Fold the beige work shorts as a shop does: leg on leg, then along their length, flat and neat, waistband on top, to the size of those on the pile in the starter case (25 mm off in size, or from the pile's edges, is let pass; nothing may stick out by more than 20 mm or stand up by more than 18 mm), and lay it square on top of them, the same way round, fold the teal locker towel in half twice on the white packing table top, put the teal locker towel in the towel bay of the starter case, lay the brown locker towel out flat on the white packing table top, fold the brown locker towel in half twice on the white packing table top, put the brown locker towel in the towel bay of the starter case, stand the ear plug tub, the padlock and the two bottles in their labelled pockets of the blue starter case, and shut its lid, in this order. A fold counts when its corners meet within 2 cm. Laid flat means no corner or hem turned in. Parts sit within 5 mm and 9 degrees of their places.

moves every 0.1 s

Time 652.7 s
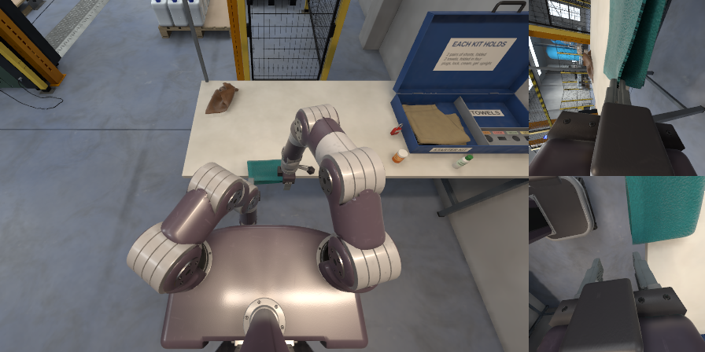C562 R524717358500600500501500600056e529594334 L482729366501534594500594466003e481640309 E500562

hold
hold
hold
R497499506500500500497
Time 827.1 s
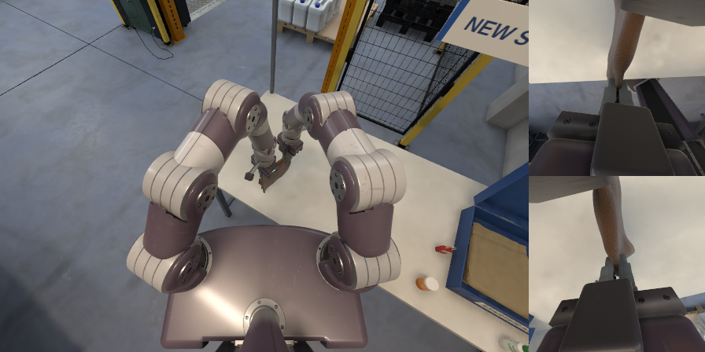C562 R524690374500600500433500574012e532581328 L498691350500600500567500426008e484570322 E500562

R507489489500510500500 L496490499500510500500
R506490489500510500500 L496490499500510500500
R505490490500510500500 L496490499500510501500
R504491491500509500500 L496491500500510501500
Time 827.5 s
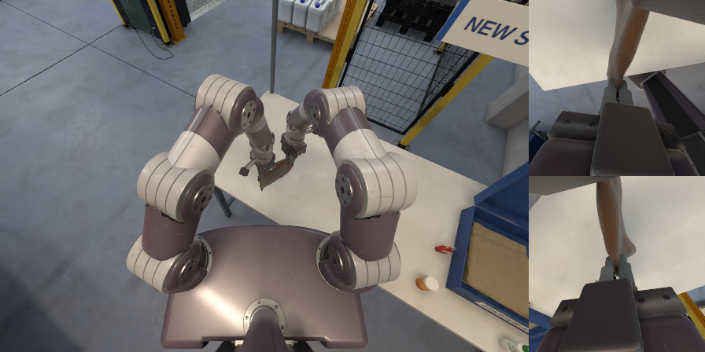C562 R526685369500600501445499583012e534575325 L497686350500600501556500417008e482567321 E500562

R503491492500509499500 L496492500500510501500
R503492492499509499500 L496492500499510500500
R502492491499509500500 L496492500499509500500
R502492491500509500500 L496493500500509500500
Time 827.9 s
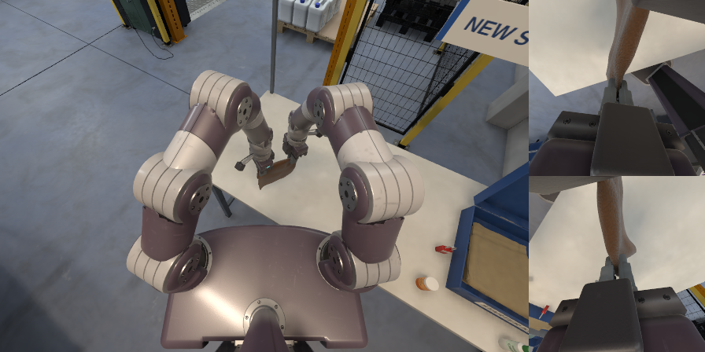C562 R527682366500600500456500590012e535571323 L496683351501600500544500410008e480564321 E500562

R502492492500509500500 L497493500500509501500
R502493491500509499500 L497493500500509501500
R502493492500509499500 L497493501500509500500
R501494492500509500500 L497493501500509500500
